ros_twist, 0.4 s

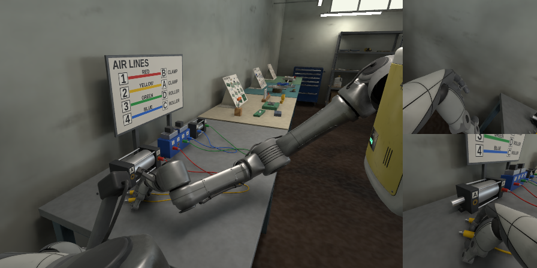R 763 48 4, 49 34 -80, 57 -82 0, 11, tips 17 31 122, 18 70 123, 7 47 80, -11 43 71. L 569 416 223, 50 -61 -61, -78 -63 0, 38, tips 13 -13 127, 17 -88 129, 6 -47 80, -11 -43 72. Base. Camera 295 546 490, 38 -86 -35, -91 -41 1

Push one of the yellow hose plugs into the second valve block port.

right_twist: {linear: {x: 0.000, y: 0.000, z: -0.001}, angular: {x: 0.00, y: 0.00, z: 0.00}}
right_gripper: {position: 0.009}
right_thumb: {thumb_x: 0.002, thumb_y: 0.008, thumb_z: 0.000}
right_index: {index_x: 0.001, index_y: -0.009, index_z: 0.000}
right_middle: {middle_x: 0.000, middle_y: 0.000, middle_z: 0.000}
right_ring: {ring_x: 0.000, ring_y: 0.000, ring_z: 0.000}
left_twist: {linear: {x: 0.000, y: 0.000, z: 0.000}, angular: {x: 0.00, y: 0.00, z: 0.00}}
left_gripper: {position: 0.038}
left_thumb: {thumb_x: 0.000, thumb_y: 0.000, thumb_z: 0.000}
left_index: {index_x: 0.000, index_y: 0.000, index_z: 0.000}
left_middle: {middle_x: 0.000, middle_y: 0.000, middle_z: 0.000}
left_ring: {ring_x: 0.000, ring_y: 0.000, ring_z: 0.000}
cmd_vel: {linear: {x: 0.000, y: 0.000}, angular: {z: 0.000}}
